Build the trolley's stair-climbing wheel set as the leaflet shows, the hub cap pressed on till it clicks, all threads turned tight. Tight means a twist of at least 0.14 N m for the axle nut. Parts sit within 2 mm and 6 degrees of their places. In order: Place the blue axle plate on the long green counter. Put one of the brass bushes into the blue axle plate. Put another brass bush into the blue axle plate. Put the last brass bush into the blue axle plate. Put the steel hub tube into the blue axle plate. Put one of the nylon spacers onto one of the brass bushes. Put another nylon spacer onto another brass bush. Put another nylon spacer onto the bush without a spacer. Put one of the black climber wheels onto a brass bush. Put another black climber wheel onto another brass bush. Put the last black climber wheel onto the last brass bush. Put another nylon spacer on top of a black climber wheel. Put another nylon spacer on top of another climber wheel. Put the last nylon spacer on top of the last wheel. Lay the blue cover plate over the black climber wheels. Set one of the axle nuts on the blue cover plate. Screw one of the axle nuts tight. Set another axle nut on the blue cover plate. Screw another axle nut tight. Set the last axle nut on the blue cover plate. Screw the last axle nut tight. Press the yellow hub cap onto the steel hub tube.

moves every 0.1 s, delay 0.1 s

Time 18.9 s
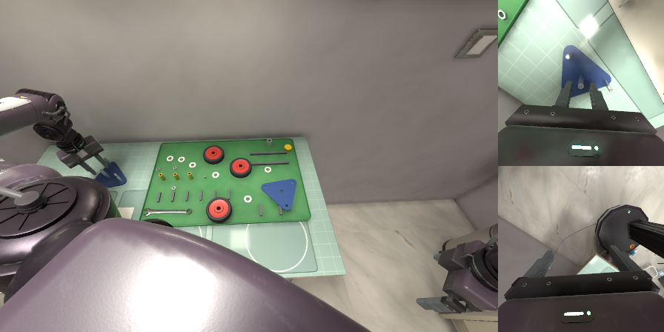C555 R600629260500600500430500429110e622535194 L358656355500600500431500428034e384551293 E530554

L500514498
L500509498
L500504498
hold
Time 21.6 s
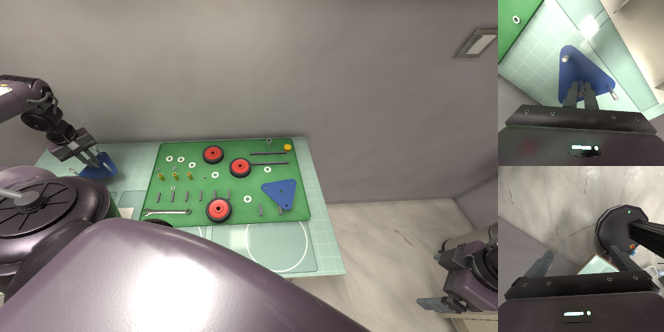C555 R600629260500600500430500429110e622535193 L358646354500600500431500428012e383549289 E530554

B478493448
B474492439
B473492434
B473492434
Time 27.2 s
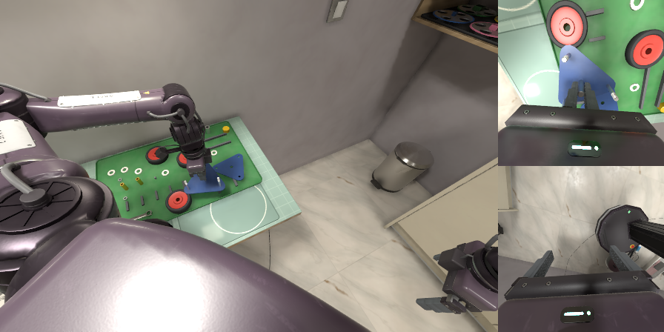C555 R600629260500600500430500429110e621535194 L460646341500600500486500599012e396556311 E530554

L528498495500516500500e521502520
L528498495500516500500e523506519
L530498495500515500500e524505519
L532498494500515499500e528499520
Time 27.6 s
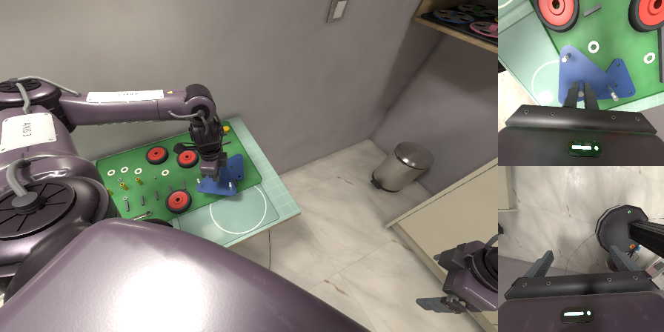C555 R600629260500600500430500429110e621535194 L472645339500600500511500599012e404558319 E530554

L535497495501515499500e532494521
L537497494501513500500e537490522
L541497493500508500500e543486522
L542498493e546483520
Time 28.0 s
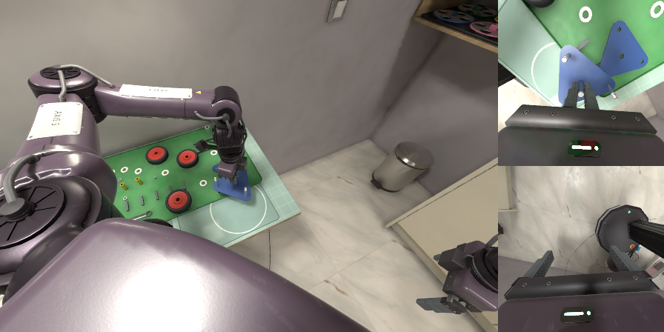C555 R600629260500600500430500429110e621535194 L488645337500600500533500594012e418556328 E530554

L543498493e547485516
L543499494e545494512
L541504494e544503509
L537511494e542509505
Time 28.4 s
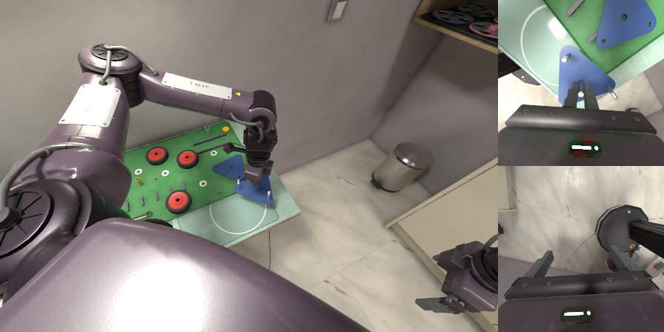C555 R600630260500600500430500429110e621535194 L507646334500600500535500594012e438551335 E530554

L525519495e532512502
L512525497e519514500
L503523499e510514499
L499517499e506511499
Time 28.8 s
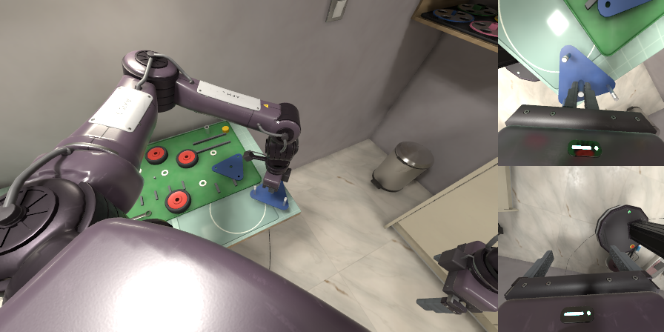C555 R600629260499600500430500429110e620535193 L519655333500600500535500594012e451556336 E530554

L498513499e503508499
L498509500e503504500
L499503499
L499499499
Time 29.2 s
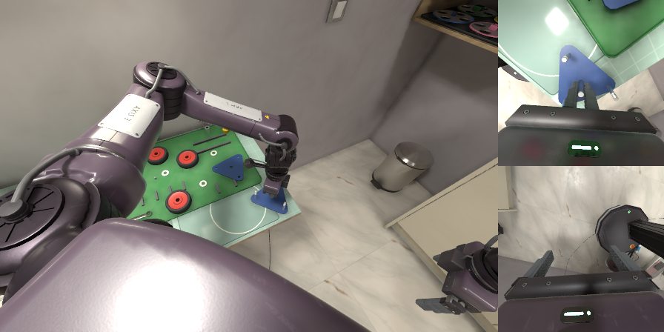C555 R600629260499600500430500429110e621535193 L519662333500600500535500594012e453559336 E530554

hold
hold
hold
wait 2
L498498500
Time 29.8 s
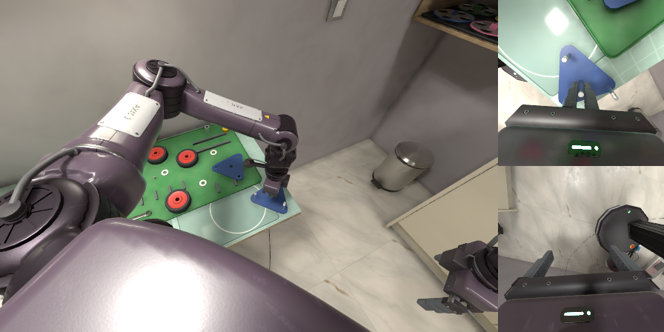C555 R600629260499600500430500429110e621535193 L519662333500600500535500594012e453559336 E530554

hold
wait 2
L499499499500500500520
hold
hold
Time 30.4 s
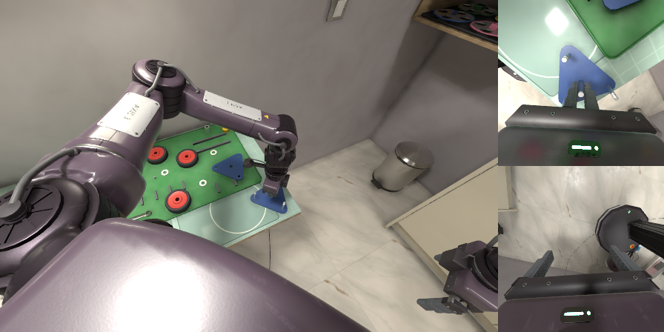C555 R600629260499600500430500429110e621535193 L519662333500600500535500594012e452559336 E530554

hold
hold
hold
L499500500
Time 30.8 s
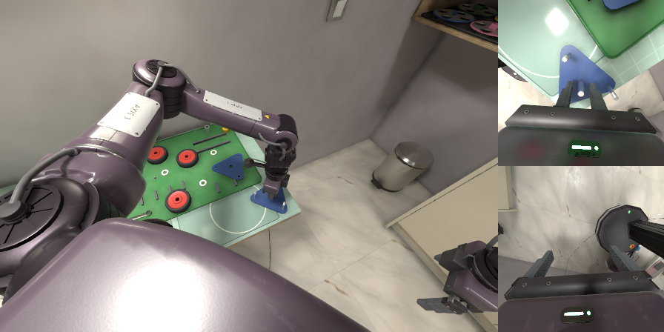C555 R600629260499600500430500429110e621535194 L519662333500600500535500594032e453559336 E530554

hold
hold
hold
L499486499
L496471499
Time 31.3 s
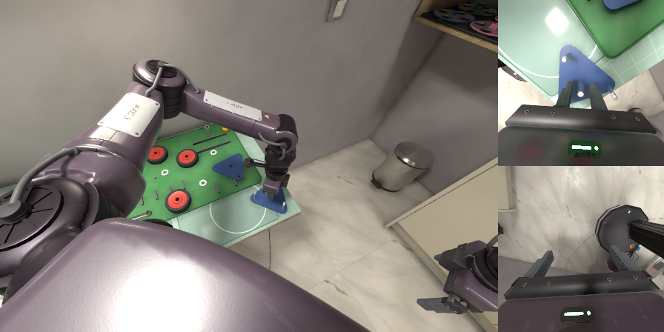C555 R600629260499600500430500429110e621535194 L519661333500600500535500594032e453559336 E530554

L486464501
L472465503
L459476504
L450491505e453492492
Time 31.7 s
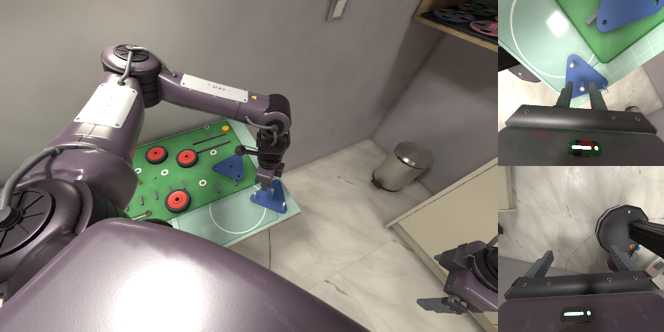C555 R600629260499600500430500429110e621535194 L510646334500600500535499594032e443552336 E530554

L446499506e453496487
L446501505e451499483
L447501505e454500480
L447500505
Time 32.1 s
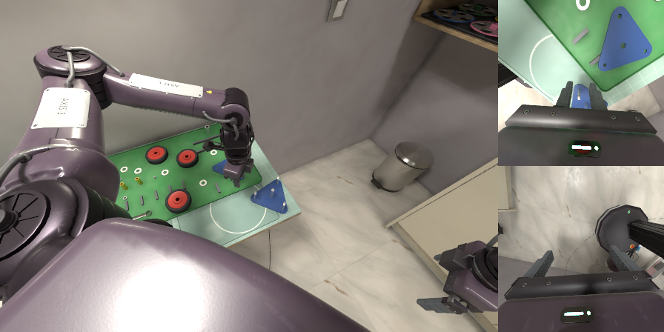C555 R600629260499600500430500429110e621535193 L487646337501600500535500594032e421550330 E530554

L446501505
L447502504
L447501505
L447501505
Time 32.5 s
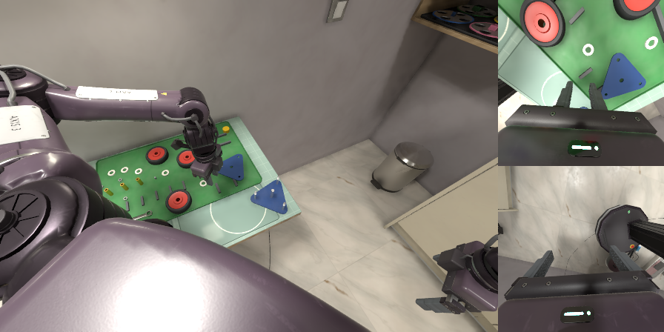C555 R600630260499600500430500429110e621535194 L464647339501600500535500594032e401552317 E530554

L447501505
L447501505
L448501505
L448501505e484506467
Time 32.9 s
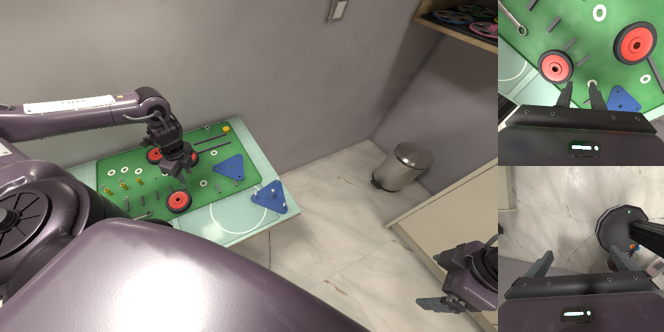C555 R600630260499600500430500429110e622535194 L440648342500600500535500594032e388553300 E530554

L448500505
L448500505
L447501504
L448502504
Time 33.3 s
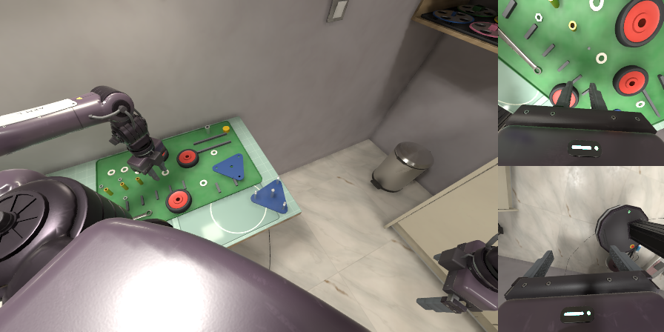C555 R600629260500600500430500429110e622535194 L417648345501600500535500594032e381555287 E530554

L452504505
L456507504
L469511503
L483513501
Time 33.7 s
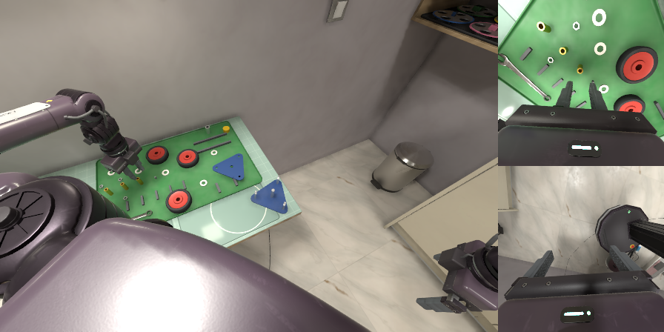C555 R600629260500600500430500429110e622535194 L396651347501600499535500594032e379554281 E530554

L493508499
hold
L500499499
hold
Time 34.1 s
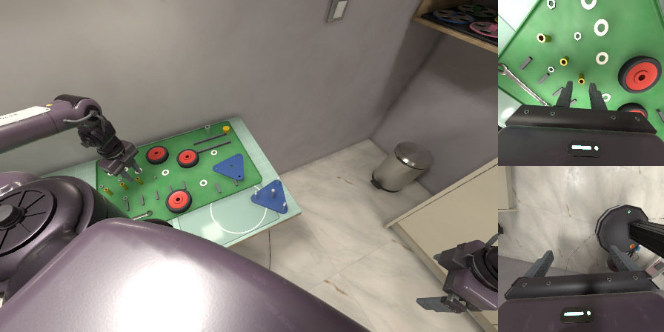C555 R600629260500600500430500429110e622535194 L393654347500600500535500594032e380553282 E530554

hold
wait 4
L501499499
L502499498
L502499498
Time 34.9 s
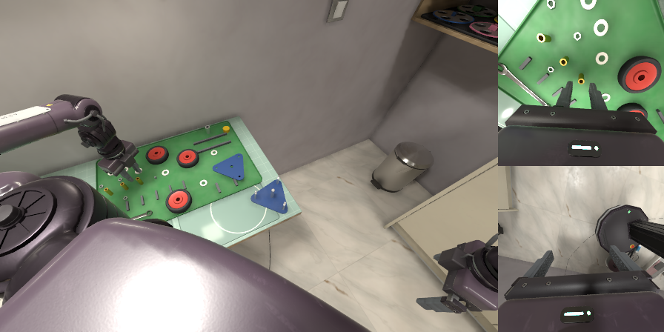C555 R600629260500600500430500429110e622535194 L394654348500600500535500594032e380553282 E530554

hold
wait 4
L500507499
L499515499
L499517499
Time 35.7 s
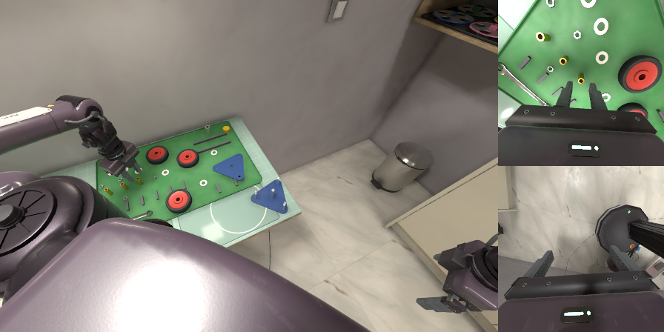C555 R600629260500600500430500429110e622535194 L394656347500600500535500594032e380553283 E530554

L500516499
L500512499
L500507498
L501503498
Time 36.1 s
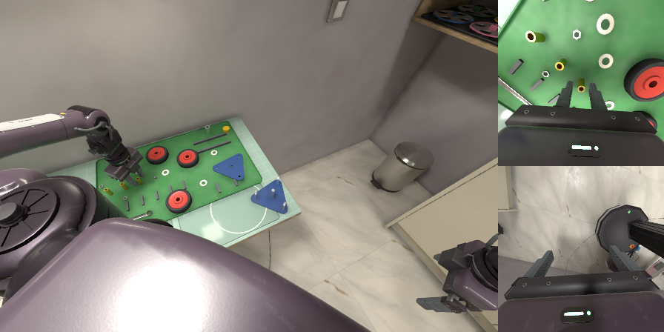C555 R600629260500600500430500429110e622535194 L393663347500600500535500594032e381553286 E530554

hold
hold
L500499499501500500468
hold
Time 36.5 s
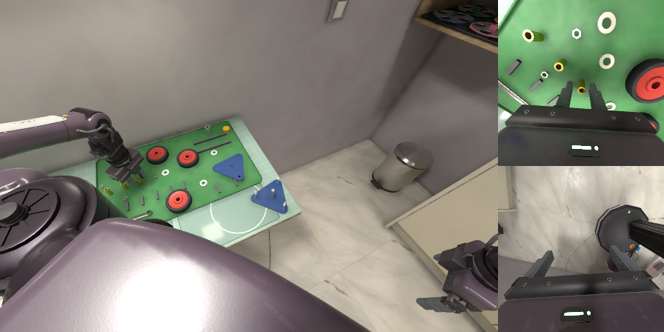C555 R600629260500600500430500429110e622535194 L394664347500600500535500594032e381553287 E530554

hold
hold
hold
hold
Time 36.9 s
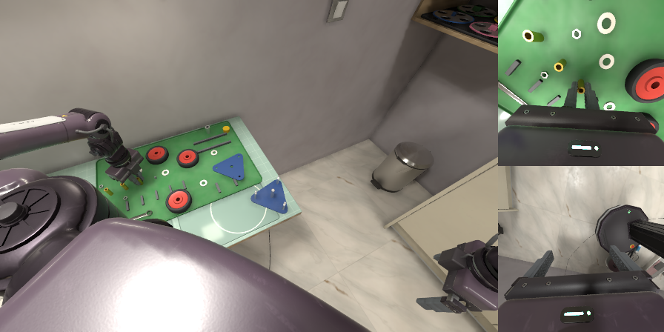C555 R600629260500600500430500429110e622535194 L393664347500600500535500594013e381553286 E530554

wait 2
L500485499
L502470499
L507460497
L516457495
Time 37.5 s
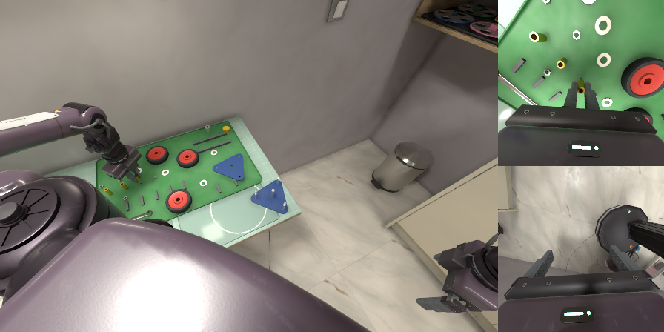C555 R600629260500600500430500429110e622535194 L394658347500600501535499594013e380553283 E530554

Re500499502 L531467493e500494498
L545481491e503492507
L551491489
L552496489
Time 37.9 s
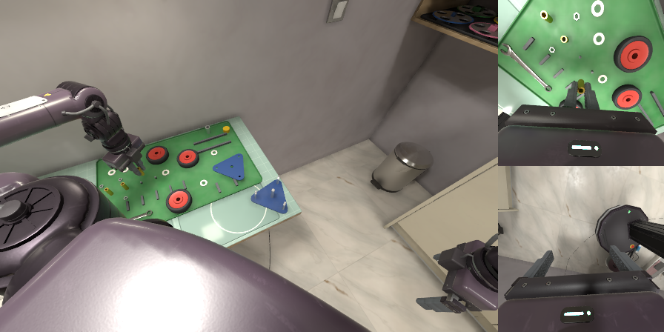C555 R600629261500600500430500429110e622535195 L407644345500600501535499594013e379551281 E530554

L552498489
L552498488
L552498488
L552498489
